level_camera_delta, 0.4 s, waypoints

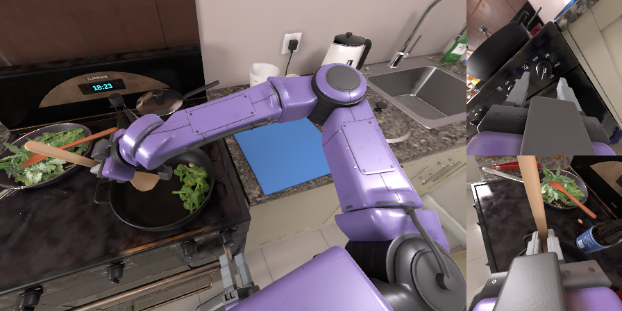R -303 363 276, -80 57 19, 4 -27 96, 16. L -1 597 131, -28 0 96, 62 77 18, 56. Base. Head -26 50. Camera 1445, 0 77 64, 100 0 0

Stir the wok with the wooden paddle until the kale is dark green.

R517534565500505503484 L500500500 B500500500 E500500
